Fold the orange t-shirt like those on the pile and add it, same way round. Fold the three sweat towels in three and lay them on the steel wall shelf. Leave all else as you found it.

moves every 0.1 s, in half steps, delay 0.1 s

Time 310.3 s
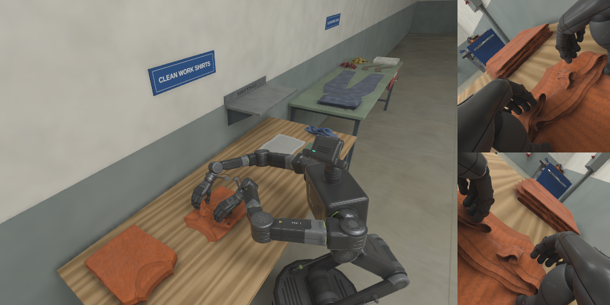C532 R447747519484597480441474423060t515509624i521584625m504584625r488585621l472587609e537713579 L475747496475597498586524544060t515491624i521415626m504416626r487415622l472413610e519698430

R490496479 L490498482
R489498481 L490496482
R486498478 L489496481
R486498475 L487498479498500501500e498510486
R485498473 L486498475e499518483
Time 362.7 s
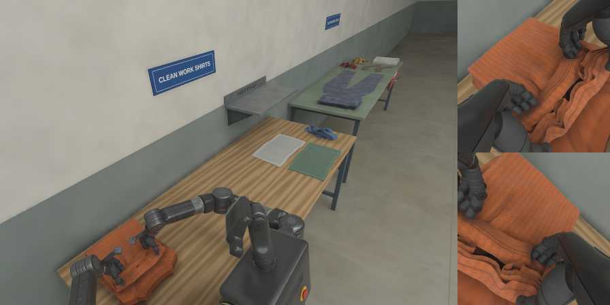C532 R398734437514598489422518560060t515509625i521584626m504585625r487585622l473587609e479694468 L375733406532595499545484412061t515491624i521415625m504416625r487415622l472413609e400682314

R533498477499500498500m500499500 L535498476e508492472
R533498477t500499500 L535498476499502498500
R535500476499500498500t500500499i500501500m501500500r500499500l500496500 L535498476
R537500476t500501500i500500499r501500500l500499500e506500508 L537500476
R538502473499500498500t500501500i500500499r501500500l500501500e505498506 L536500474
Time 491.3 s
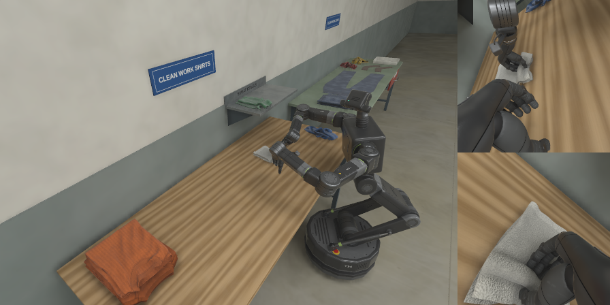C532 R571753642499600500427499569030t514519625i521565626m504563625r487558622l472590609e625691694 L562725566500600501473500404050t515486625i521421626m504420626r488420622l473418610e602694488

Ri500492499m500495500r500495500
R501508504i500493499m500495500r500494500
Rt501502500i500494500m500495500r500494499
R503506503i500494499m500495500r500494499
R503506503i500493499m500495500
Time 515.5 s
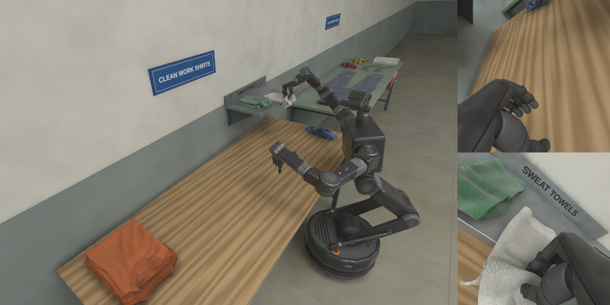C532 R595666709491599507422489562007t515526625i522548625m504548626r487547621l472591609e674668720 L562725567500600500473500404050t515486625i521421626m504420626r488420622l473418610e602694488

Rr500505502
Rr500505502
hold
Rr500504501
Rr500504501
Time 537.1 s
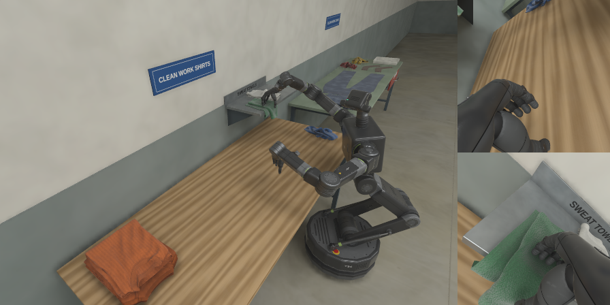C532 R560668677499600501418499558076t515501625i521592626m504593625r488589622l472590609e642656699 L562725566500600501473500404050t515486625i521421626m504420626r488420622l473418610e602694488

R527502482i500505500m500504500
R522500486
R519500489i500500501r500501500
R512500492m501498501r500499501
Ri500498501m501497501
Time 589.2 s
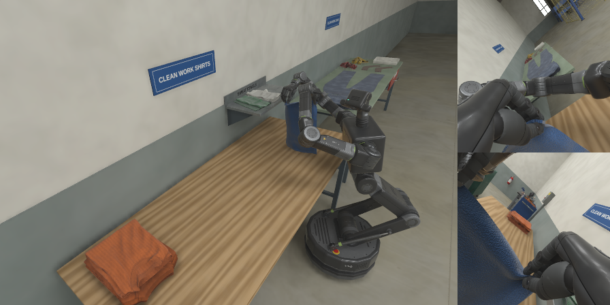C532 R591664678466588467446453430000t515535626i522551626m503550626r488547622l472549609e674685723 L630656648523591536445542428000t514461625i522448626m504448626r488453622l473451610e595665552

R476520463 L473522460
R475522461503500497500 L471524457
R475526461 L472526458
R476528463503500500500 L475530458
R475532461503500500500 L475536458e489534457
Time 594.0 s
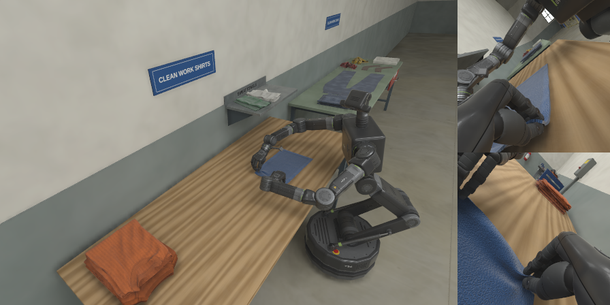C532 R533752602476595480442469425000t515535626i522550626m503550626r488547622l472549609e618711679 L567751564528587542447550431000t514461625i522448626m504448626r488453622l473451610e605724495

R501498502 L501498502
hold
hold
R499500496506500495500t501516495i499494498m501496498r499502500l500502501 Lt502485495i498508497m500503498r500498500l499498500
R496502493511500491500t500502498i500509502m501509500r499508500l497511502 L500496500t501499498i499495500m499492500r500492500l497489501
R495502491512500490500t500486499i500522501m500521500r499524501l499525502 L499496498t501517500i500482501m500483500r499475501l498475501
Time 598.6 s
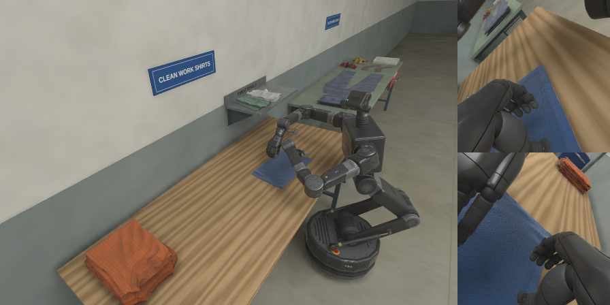C532 R565740627494600499438495422050t515514625i521579625m504579625r487580622l472582609e635696704 L595740601502600508439507421050t515486624i521421625m504420625r487420622l472418609e595715509

R529516528503502497500 L527516535495502504500
R531520527503502497500 L529518533495502504500
R529520528503504497500e525500520 L527520532
R527522529e528500521 L526520530497502503500
R525520526502502499500 L523520527497502503500
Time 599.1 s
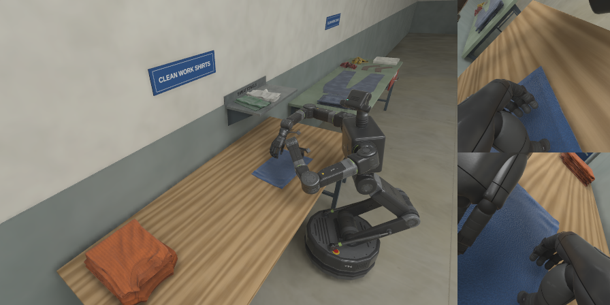C532 R573745635497600501436499423050t515514625i521579625m504579625r487580622l472582609e642697710 L601745610499600504437502422050t515486624i521421625m504420625r487420622l472418609e593715518

R517512514 L516510518
R508504503
L502500499
hold
hold
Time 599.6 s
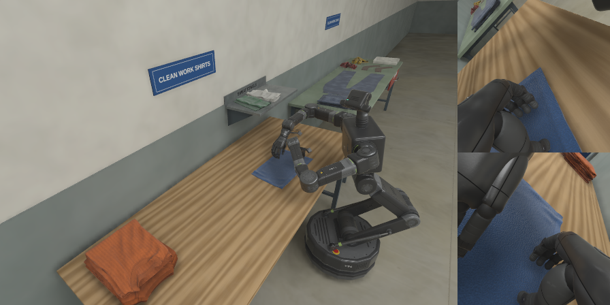C532 R577748638497600502435500424050t515514625i521579625m504579625r487580622l472582609e646698713 L604748614498600502436500423050t515486624i521421625m504420625r487420622l472418609e593717522

hold
hold
R500496497 L503498495
L502498493
hold
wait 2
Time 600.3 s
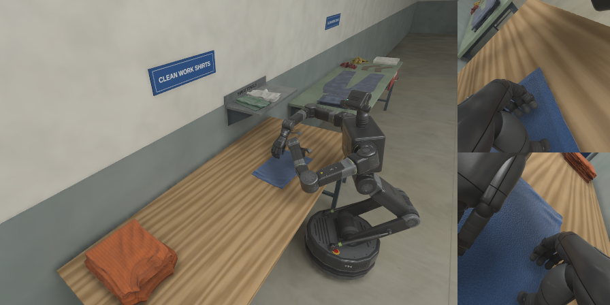C532 R576748638497600502435500424050t515514625i521579625m504579625r487580622l472582609e646697712 L604748614498600502436500423050t515486624i521421625m504420625r487420622l472418609e593717521

R502502499 L502502499
R502508499 L502508499
R502514499 L502514499
R502516499 L502516499
R502518499 L501518502
R502516499 L501516502
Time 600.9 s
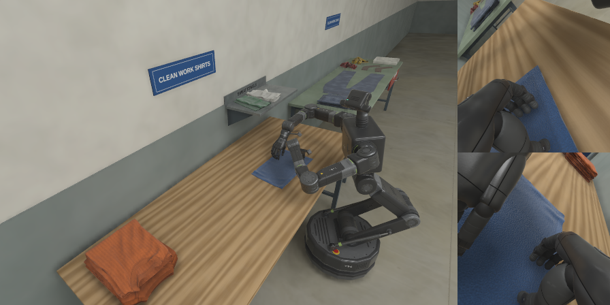C532 R576751638498600502435500424050t515514625i521579625m504579625r487580622l472582609e646699712 L604751614498600502436500423050t515486624i521421625m504420625r487420622l472418609e594718521

R502514499 L502514499
R502510499 L502510499
R502506499 L502506499
hold
Li500499500
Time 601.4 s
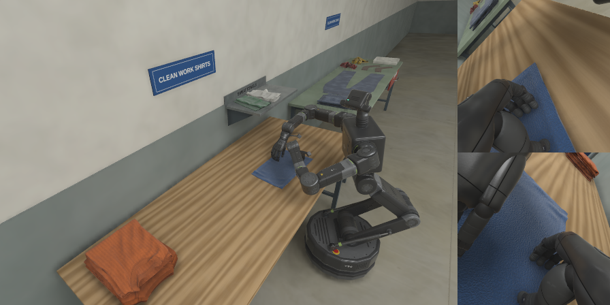C532 R576754638497600502435499424050t515514624i521579625m504579625r487580622l472582609e646700712 L605754614498600503436501423050t515486624i521421625m504421625r487420622l472418609e594720521

Lt500499501
hold
Rt500505500i500495500m500495500r500495500l500494500 L500502497t500494500i500505500m500505500r500505500l500505500
R500502497 L499504496
R499502496i500495500m500495500r500495500l500494500 L498504494m500505500r500505500l500505500
R499502493t500505500i500495500m500495500r500494500l500494500 L496504493t500495500i500505500m500505500r500506500l500505500
Ri500495500m500495500r500494500l500494500 L496504493i500505500m500505500r500506500l500505500
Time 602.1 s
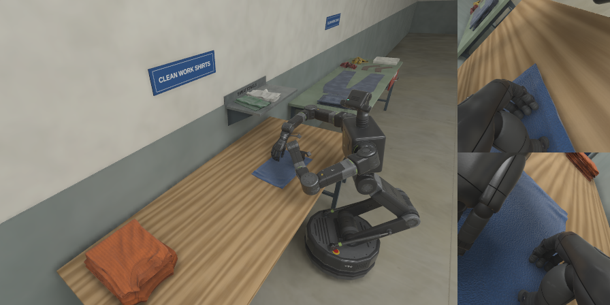C532 R576754638497600502435499424044t515516625i521575625m504575625r487576622l472576609e646700712 L604754614498600503436501423044t515483624i521424625m504424625r487424622l472423609e594720521

R499502496t500505500i500495500m500495500r500494500l500494500 L496504493t500496500i500505500m500505500r500506500l500505500
R499502496t500505500i500495500m500495500r500494500l500495500 L496504493t500496500i500505500m500505500r500506500l500505500
R498502494t500506500i500495500m500495500r500494500l501495500 L496504493t500496500i500505500m500505500r500506500l500505500
R498502494t500506500i500495500m500495500r500494500l501495500 L496504493t500496500i500505500m500505500r500506500l500505500
R498502494t501506500i500494500m500495500r500494500l500495500 L496504493t500495500i500505500m500505500r500506500l500505500
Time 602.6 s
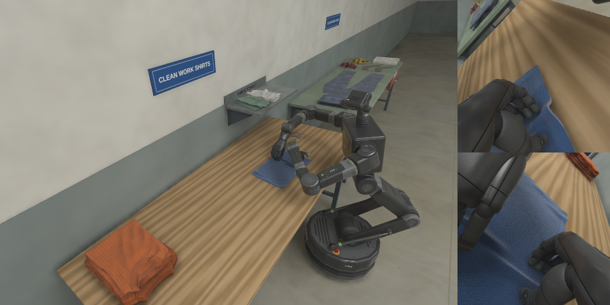C532 R575754637497600502435499424032t514521625i521568626m504567625r487566622l472567609e645700711 L603754613498600503436501423032t515477624i521430625m504432625r487434622l472431609e594720520

R499502496t501507500i500494500m500495500r500494500l500496500 L496504493t500495500i500505500m500505500r500506500l500505500
R499502496t501507500i500494500m500495500r500494500l500496500 L496504493t500495500i500506500m500505500r500506500l501506500
R499502496t500507500i500494500m500495500r500494500l500495500 L496504493t500495500i500506500m500505500r500506500l501506500
R498504494t500507500i500494500m500495500r500494500 L496504493t499495500i500506500m500505500r500506499l500506500
R498504494t500508499i500493499m500495500r500494500l500495500 L496504493t499494500i500506500m500506500r500506499l500505500
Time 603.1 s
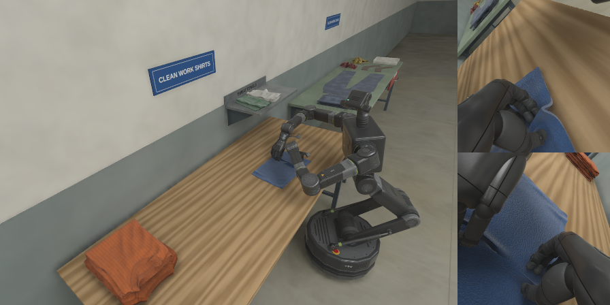C532 R574754636497600502435499424018t515527625i521561626m504560625r487557622l472560609e644701710 L602754612498600503436501423019t516471625i521436626m504439626r487443622l473439609e595720519

R499504496t500509499i500493499m500495500r500494499l500495500 L496504493t500494500i500507500m500506500r500506500l500505500
R499504496t500509499i500493499m500495500r500494499l500495500 L496504493t500494499i500507499m500506499r500505500l500506500
R497504497i500494500m500494500l500495500 L496504493t500493499i500508499m500507499r500505500l500505500
R497504497t500502499i500494499m500494499l500495500 L496506493t500493499i500508499m500507499l500505500
R497504497i500493498m500494499 L496506493t500497499r500502500
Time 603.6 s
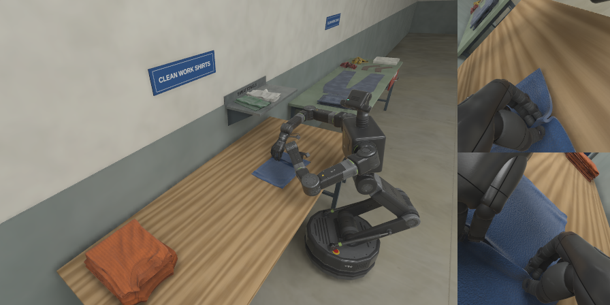C532 R573754635497600502435499424005t515533625i521554626m504553626r487548621l472553609e643701710 L602754611498600503436501423007t515466625i521443626m504445626r487451622l472448609e595720518

R499504496t500508498i500496499m500499499 Lt500498499i500502499m500507499
Rt501513497i499495498m500499499 L499506493t500491498i500505498m501503498
Rt501517496i499494498m500499499 Lt501486497i499507498m501503498
Lt501484496i499508498m501503498
Li499509497
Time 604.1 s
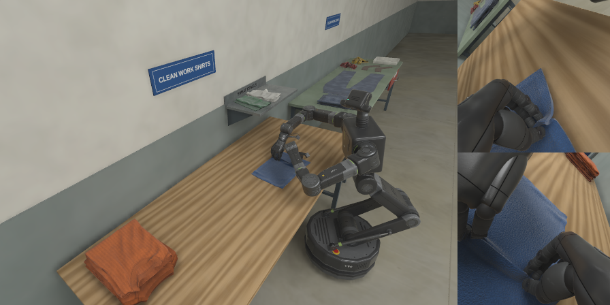C532 R573754635497600502435500424002t515534625i521552626m504551625r487548621l472549609e642701709 L601754611497600503436501423005t515466625i521446626m504448626r487453622l472451609e595720518

Rt501515496i499492497 Lt501485496m500505498
Rm500497498
hold
Lt501485495
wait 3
R499498498503500503500 L500498494501500502500
R500492497504500505500 L499490493503500503500
R499486496505500506500 L498482491503500503500
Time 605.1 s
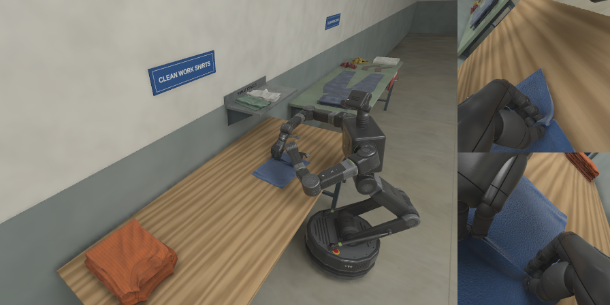C532 R573754635497600502435500424002t515535625i521552626m504551625r487548621l472549609e642701709 L601753610497600503436501423004t515466625i521446626m504448626r487453622l472451609e595720517

R500480494506500508500 L498476491504500505500m501506497
R499476493506500508500 L498472491505500503500
R498476491508500506500 L497470490505500503500e500484484
R497476490508500506500 L492472488507500502500e499484483
R494474490508500506500e487480490 L490472485507500502500e502488480
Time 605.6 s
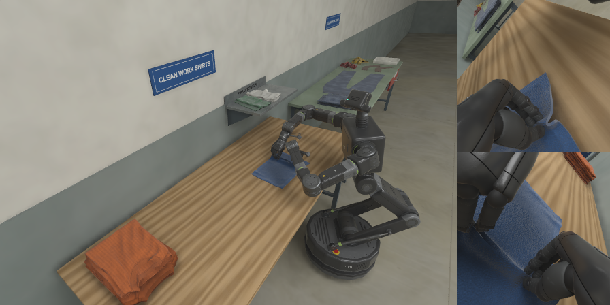C532 R572749634491599508435500424001t515535625i521552626m504551625r487548621l472549609e641698709 L600748609494600507436502423004t515466625i521447626m504447627r487453622l472451609e595717515

R492474488508500506500 L489472481507500502500
R490470485508500506500 L486468478507500502500
R487472479510500505500 L484472475508498501500
R482470476510500505500 L479472473510498499500
R478470471510500505500 L476474468509500498500
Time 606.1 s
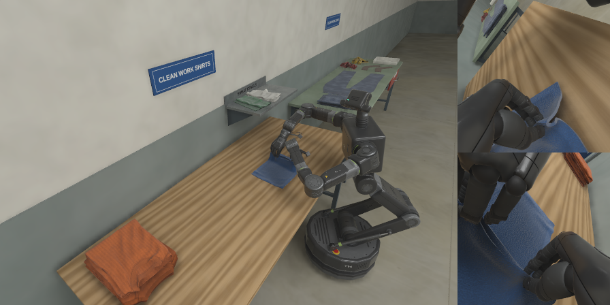C532 R570744631487598514435502424001t515535625i521552626m504551625r487548621l472549609e636694705 L596742605493599513436505423004t515466625i521447626m504447627r487453622l472451609e596715509

R478472468508500503500 L474478467507500496500
R474476467507500502500 L473482465507500496500
R473480465508500501500 L474484464509500495500
R470482462507500499500 L472484464509500495500
R468482459506500498500 L470488462508500494500
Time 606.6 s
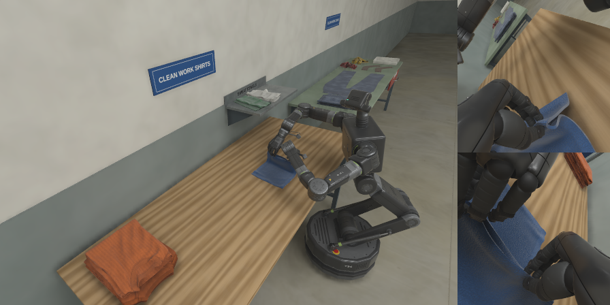C532 R563737623484596522435507424001t515535625i521552626m504551625r487548621l472549609e627690696 L589736596495598522437514424004t515465625i521447626m504447627r487453622l472451609e598715501

R465486459506500498500 L470490462508500494500
R464490457506500498500e463484442 L470494462508500494500
R465498459506500498500 L470500462506500495500
R465502459505498496500 L468506462506500495500
R465508459505500496500 L468510462506500495500e510500484
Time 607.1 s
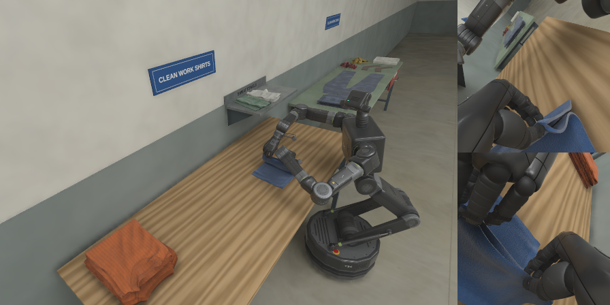C532 R553734612487595527435513425001t515535625i521552626m504551625r487548621l472549609e618686682 L580734587501596528438523425004t514465625i521446626m504447627r487453622l472451609e601716496

R466512460503500497500 L469512463505500496500
R469516463503500497500 L472514464505500496500
R471518467502500496500 L474516467503500495500
R474518470 L475518471503500495500
R477520473500500497500 L476518475503500495500
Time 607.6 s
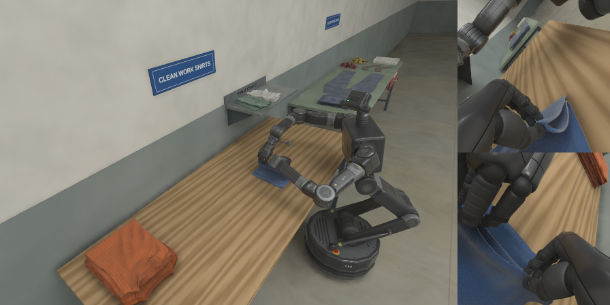C532 R544738602491595530436518425001t515535625i521552626m504551625r487548621l472549609e612688667 L572738577505594533439529426004t514465625i521446626m504446627r487453622l472451609e604717493

R479522476500500497500 L481520477503500495500
R481524477499502496500 L482522479502500496500
R483522480499502496500 L483522480500502497500
R486522483499500496500 L486522483500502497500
R490520488 L490522485
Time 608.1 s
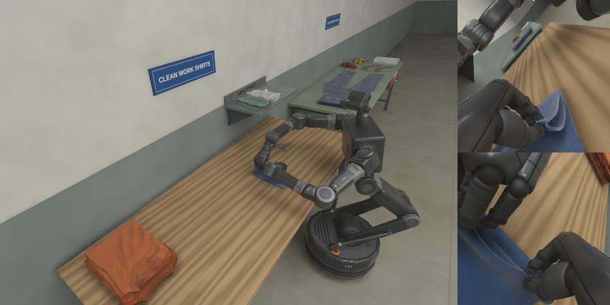C532 R539743596495595530436520426001t515535625i521552626m504551625r487548621l472549609e609692656 L567743572509593535440534427004t514465625i521446626m504446627r487453622l472451609e604719493

R491520489499500498500 L491522487499500498500
R494518492496502498500 L491520489
R495516494 L494516492497500497500
L497508497
R500500500500500500500
